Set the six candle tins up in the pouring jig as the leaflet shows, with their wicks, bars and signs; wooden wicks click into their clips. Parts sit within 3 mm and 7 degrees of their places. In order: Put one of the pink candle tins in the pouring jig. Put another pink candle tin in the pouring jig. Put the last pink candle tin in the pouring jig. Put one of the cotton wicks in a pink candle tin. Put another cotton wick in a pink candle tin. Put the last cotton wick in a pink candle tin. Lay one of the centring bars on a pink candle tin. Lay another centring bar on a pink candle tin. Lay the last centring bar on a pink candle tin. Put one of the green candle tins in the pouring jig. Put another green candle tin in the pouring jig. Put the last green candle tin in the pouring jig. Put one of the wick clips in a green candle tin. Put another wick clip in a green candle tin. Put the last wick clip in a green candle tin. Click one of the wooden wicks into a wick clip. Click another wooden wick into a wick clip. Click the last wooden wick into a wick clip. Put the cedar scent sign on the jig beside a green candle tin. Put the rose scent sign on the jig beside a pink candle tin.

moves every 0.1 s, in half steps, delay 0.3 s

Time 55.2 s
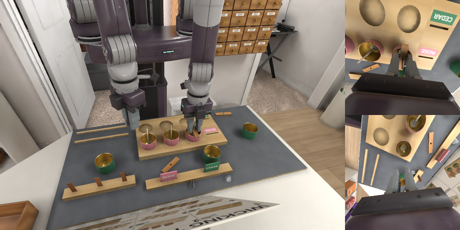C538 R470591355500600500575500434017e458468373 L521610370500600500597500524021e521484383

R504500502498500499512 L527460531502472501500
R521502495 L543484549502454501500
R539508484 L557502560500442500500
R560518474 L564524568501434498500
R572532469 L564540568501432498500
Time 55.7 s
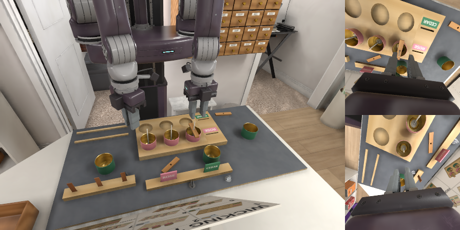C538 R470591355500600500575500434022e458468373 L524595373500600499594500534029e523470391

R572552469 L563546570500432500500
R566570471 L561546569500434500500e584546502
R562580475 L559548573500432500500
R556578477 L561546569501432498500
R546560481 L560546568501434498500
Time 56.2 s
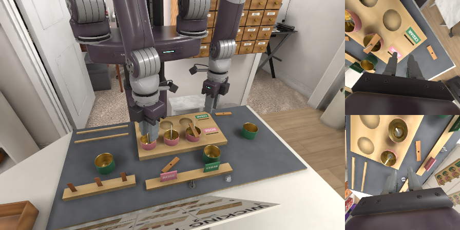C538 R486599348500600500575500434029e468477370 L540602389500600499561501579029e539475394

R531542487 L555542564501438498500
R514522494 L545534552502448496500
L530524538502462496500
L514512521501480498500
R497498501
